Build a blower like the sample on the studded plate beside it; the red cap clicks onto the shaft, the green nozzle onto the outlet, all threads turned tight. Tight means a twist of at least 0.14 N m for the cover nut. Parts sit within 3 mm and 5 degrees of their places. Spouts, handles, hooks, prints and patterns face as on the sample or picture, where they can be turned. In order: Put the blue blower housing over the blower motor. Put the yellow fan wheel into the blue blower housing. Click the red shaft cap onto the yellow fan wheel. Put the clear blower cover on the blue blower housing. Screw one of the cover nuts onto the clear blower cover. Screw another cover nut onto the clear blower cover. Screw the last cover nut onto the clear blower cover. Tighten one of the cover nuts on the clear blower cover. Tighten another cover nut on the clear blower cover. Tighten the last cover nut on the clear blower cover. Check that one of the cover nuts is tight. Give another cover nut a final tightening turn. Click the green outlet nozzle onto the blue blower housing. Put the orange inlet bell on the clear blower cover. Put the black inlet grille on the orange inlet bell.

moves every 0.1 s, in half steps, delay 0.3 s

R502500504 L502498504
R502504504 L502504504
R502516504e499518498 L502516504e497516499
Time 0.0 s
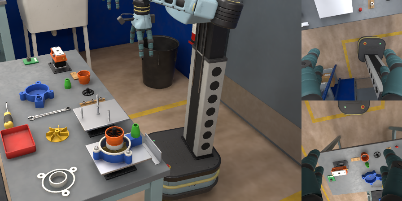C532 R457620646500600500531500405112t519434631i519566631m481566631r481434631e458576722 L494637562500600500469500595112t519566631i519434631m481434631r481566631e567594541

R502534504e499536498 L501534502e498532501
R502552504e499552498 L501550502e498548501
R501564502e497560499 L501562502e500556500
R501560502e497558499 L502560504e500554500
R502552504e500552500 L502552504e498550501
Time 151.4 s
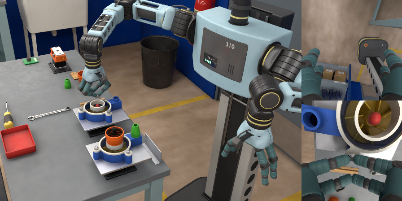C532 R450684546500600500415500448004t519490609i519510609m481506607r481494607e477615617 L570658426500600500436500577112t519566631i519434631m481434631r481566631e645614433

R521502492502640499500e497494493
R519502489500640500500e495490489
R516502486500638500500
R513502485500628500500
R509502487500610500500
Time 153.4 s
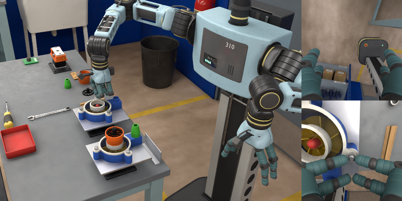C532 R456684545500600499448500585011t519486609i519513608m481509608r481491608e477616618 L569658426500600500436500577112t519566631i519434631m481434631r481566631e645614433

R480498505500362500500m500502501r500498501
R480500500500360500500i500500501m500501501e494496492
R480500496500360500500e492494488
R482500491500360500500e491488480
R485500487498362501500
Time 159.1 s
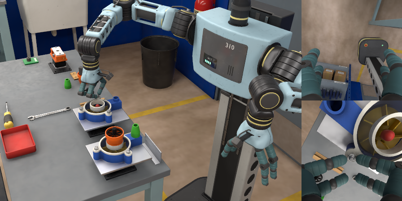C532 R448684544501600500469500405013t519485609i519514609m481514609r481486609e475615614 L569658426500600500436500577112t519566631i519434631m481434631r481566631e645614433

R505498491500434500500e497500493
Re498500496
hold
hold
hold
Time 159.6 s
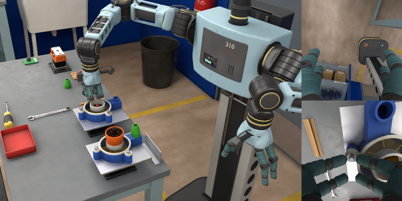C532 R448684540500600500544500410013t519485609i519514609m481514609r481486609e474614611 L570658426500600500436500577112t519566631i519434631m481434631r481566631e645614433

hold
R501500502t500504501i500495500m500495501r500505501
hold
R501500502500502500500t500505500i500495500m500495500r500505500
Ri500500499m500495500r500505500
Rt500501499i500499499
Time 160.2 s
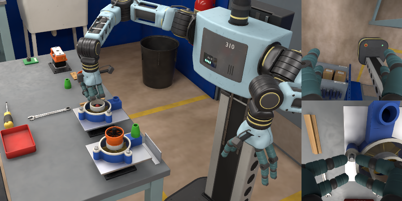C532 R448684540500600500549500413009t519487609i519512609m481512609r481488609e474614611 L570658426500600500436500577112t519566631i519434631m481434631r481566631e645614433

R501502502500502500500t500502498i500495496m500497497r500503497
Rt500503498i500494497m500497497r500503497
R501500502498504501500
R500500504498516501500i500494498m500497498r500503498
R499502507500532500500t500504498i500494497m500496497r500504497
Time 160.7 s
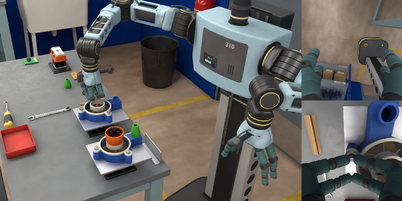C532 R448684540500600501547500412004t519490608i519510608m481507609r481493609e474614611 L570658426500600500436500577112t519566631i519434631m481434631r481566631e645614433

R500502509500546500500i500493496
R499502512500556500500
R499502512501562502500t500505497i500492495m500495496r500505496
R500502513501564502500e504498509
R501502513500566500500t500506496i500491494m500494495r500506495e504498509
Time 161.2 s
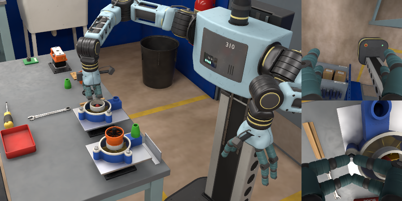C532 R448684541500600500530500405003t519490609i519509609m481506608r481494608e474615611 L570658426500600500436500577112t519566631i519434631m481434631r481566631e645614433

R501502513500566500500e504498509
R504502514500566500500t500507495i500490493m500493495r500507495e503500507
R504502514500566500500
R506502513500566500500t500508495i500489492m500492494r500508494
R506502513501566502500
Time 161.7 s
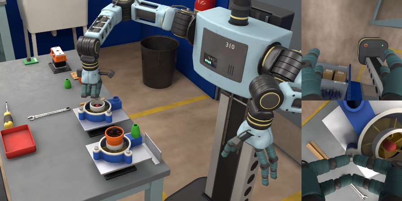C532 R448684543500600500484500401003t519490609i519510609m481506607r481494607e475615613 L570658426500600500436500577112t519566631i519434631m481434631r481566631e645614433

R508502512501566502500t500508494i500487490m500491493r500509493
R507502510500564500500
R506502508500552500500t500509493i500486489m500490492r500510492
R503502507500538500500
R503504507500530500500t500510492i500484487m500489491r500511491
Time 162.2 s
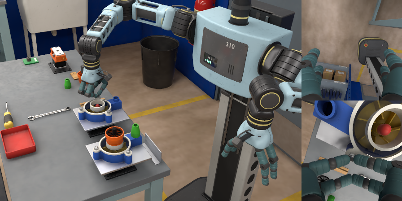C532 R449684545500600500442500419004t519490609i519510609m481505607r481495607e476615615 L570658426500600500436500577112t519566631i519434631m481434631r481566631e645614433

R503504505500526500500
R503504505500524500500
R503504505502522499500t500512491i500483486m500488490r500512490
R504504505502522499500
R504504505502522499500i500482485m500487489r500513489
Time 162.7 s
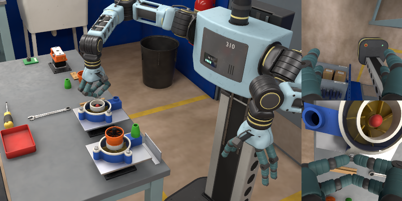C532 R449684546500600500423500437005t519489609i519510609m481505607r481495607e476616617 L570658426500600500436500577112t519566631i519434631m481434631r481566631e645614433

R504504505500522500500t500513490i500482484m500487488r500513488
R504504505500522500500
R504504505500524500500t500513489i500481483m500486487r500514487
R505504506501526502500
R505502506503536501500t500514489i500480482m500485486r500515486e501496502
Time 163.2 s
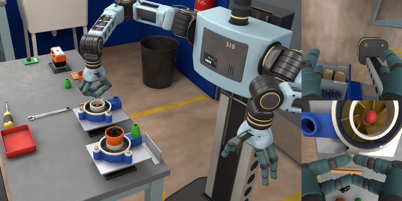C532 R450684546500600500414500449005t519490609i519510609m481505607r481495607e477616617 L570658426500600500436500577112t519566631i519434631m481434631r481566631e645614433

R508502507502550499500e502496504
R510502507502560499500t500514488i500480481m500484485r500516485e502498504
R511502506500564500500e504496503
R511502504500564500500t500514487i500479480m500484484r500516484
R512502503500564500500
